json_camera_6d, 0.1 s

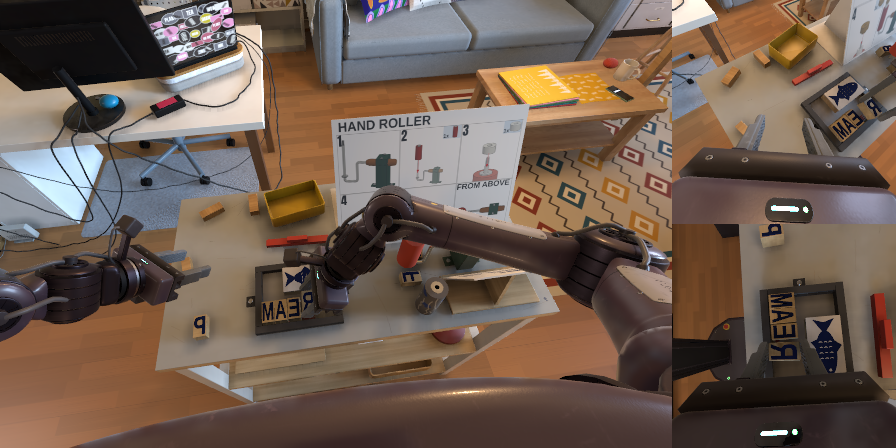R -58 152 655, -45 55 70, -14 -82 56, 45. L -274 75 619, 35 -6 93, 85 44 -30, 54. Base. Head -8 56. Camera 693, 0 -56 -83
{"right": {"position": [-0.058, 0.152, 0.655], "rotation": [-0.883, -0.154, -0.444, -0.137, -0.818, 0.558], "gripper": 0.045}, "left": {"position": [-0.274, 0.075, 0.619], "rotation": [0.393, -0.897, -0.203, 0.849, 0.439, -0.296], "gripper": 0.054}, "base": [0.000, 0.000, 0.000], "head": [-0.140, 0.976]}

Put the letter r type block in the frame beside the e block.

{"right": {"position": [-0.056, 0.152, 0.656], "rotation": [-0.883, -0.155, -0.443, -0.137, -0.818, 0.558], "gripper": 0.035}, "left": {"position": [-0.274, 0.075, 0.618], "rotation": [0.394, -0.897, -0.202, 0.849, 0.439, -0.295], "gripper": 0.054}, "base": [0.000, 0.000, 0.000], "head": [-0.140, 0.976]}
